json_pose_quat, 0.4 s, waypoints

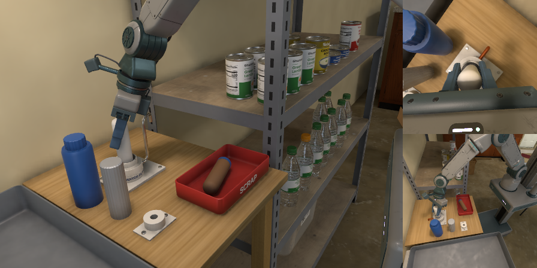R 700 90 103, 33 22 -92, 55 -83 0, 32. Base. Camera 207 571 418, 45 -78 -43, -88 -48 -6
{"arm": {"position": [0.700, 0.090, 0.103], "rotation": [0.057, -0.938, -0.282, -0.194], "gripper": 0.032}, "base": [0.000, 0.000, 0.000]}

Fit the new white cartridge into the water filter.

{"arm": {"position": [0.700, 0.090, 0.101], "rotation": [0.058, -0.937, -0.286, -0.193], "gripper": 0.056}}
